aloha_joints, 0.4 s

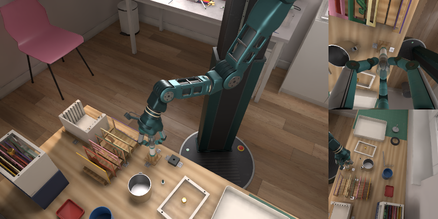R joints 68 17 84 13 -63 161, 276 -422 145, 1 0 -100, -64 77 0, 26, tips 0 -21 152, 18 11 152, -19 11 152. Torso joints 821. Base. Camera 815 -384 959, -65 2 -76, 3 100 0
[1.185, 0.297, 1.469, 0.224, -1.100, 2.805, 0.18, 0.000, -0.021, 0.152, 0.018, 0.011, 0.152, -0.019, 0.011, 0.152, 0.821, 0.000, 0.000, 0.000]

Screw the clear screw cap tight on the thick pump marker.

[1.230, 0.327, 1.425, 0.431, -1.199, 2.443, 0.23, 0.000, -0.026, 0.152, 0.022, 0.013, 0.152, -0.023, 0.013, 0.152, 0.821, 0.000, 0.000, 0.000]
